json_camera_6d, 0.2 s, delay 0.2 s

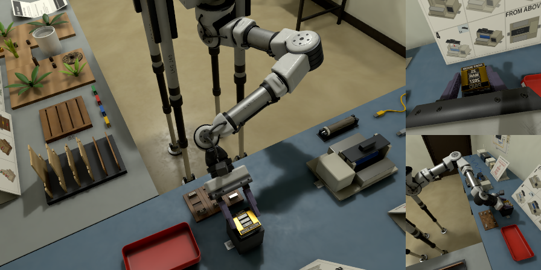R 104 208 829, 42 90 -14, -89 38 -23, 57. Base. Camera 873, -8 -66 -75
{"arm": {"position": [0.104, 0.208, 0.829], "rotation": [0.155, -0.228, -0.961, -0.894, 0.382, -0.235], "gripper": 0.057}, "base": [0.000, 0.000, 0.000]}

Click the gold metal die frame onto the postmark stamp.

{"arm": {"position": [0.103, 0.209, 0.831], "rotation": [0.160, -0.210, -0.965, -0.894, 0.384, -0.232], "gripper": 0.074}, "base": [0.000, 0.000, 0.000]}
